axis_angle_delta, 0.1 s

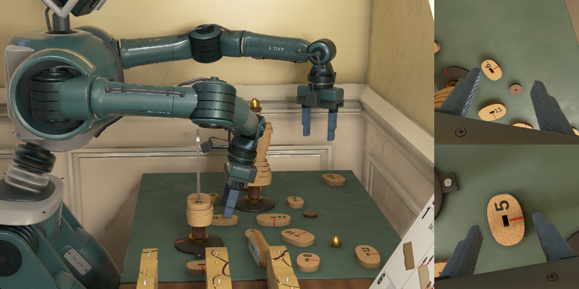R 397 -10 38, -26 0 -97, -4 100 1, 61. L 639 131 181, 0 0 -100, 74 -67 0, 61. Base. Camera 317 -1600 644, 4 96 -27, 100 -4 0

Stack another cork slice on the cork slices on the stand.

right position: 0.0 -0.1 -1.0
left position: 0.0 0.0 0.0
